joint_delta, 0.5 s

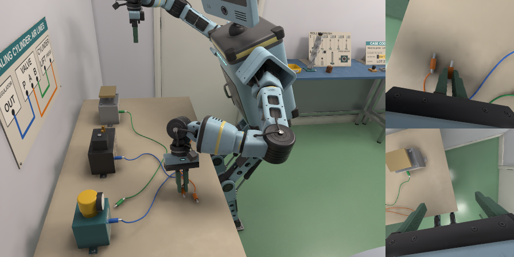R joints 145 28 -95 72 -68 107 -133, 550 -190 341, 0 -1 -100, 0 -100 1, 110. L joints 58 76 -36 109 56 -104 118, 416 542 40, -2 42 -91, 100 7 1, 11. Torso joints 416. Base. Camera 536 1170 715, -18 -81 -56, -98 18 6

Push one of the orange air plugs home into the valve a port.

R499500500501500499500500 L602415457569458508231489 T501 B500500500
